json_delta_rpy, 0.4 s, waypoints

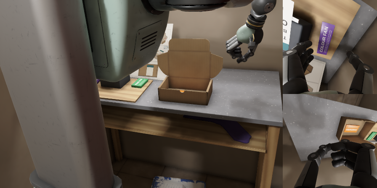R 632 -160 201, 13 31 -94, -43 87 23, 0, tips 0 -1 145, 23 11 109, 0 11 108, -23 11 108. L 528 590 93, 0 2 -100, -52 86 2, 92, tips 0 56 145, 23 -55 146, 0 -54 147, -23 -54 147. Base. Camera -403 -446 594, 71 54 -45, 56 -82 -9

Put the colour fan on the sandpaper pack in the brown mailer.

{"right": {"position": {"x": 0.2, "y": -0.2, "z": -0.1}, "thumb": {"thumb_x": 0.0, "thumb_y": 0.0, "thumb_z": -0.2}, "index": {"index_x": 0.0, "index_y": -0.1, "index_z": 0.1}, "middle": {"middle_x": 0.0, "middle_y": -0.1, "middle_z": 0.1}, "ring": {"ring_x": 0.0, "ring_y": -0.3, "ring_z": 0.4}}, "left": {"position": {"x": -0.1, "y": -0.7, "z": -14.8}, "rotation": {"roll": -0.5, "pitch": 0.1, "yaw": -11.1}, "grip": 0.74, "thumb": {"thumb_x": 0.0, "thumb_y": 0.4, "thumb_z": -0.7}, "index": {"index_x": 0.0, "index_y": 0.2, "index_z": 0.4}, "middle": {"middle_x": 0.0, "middle_y": -0.3, "middle_z": 0.0}, "ring": {"ring_x": 0.0, "ring_y": 0.0, "ring_z": 0.4}}}
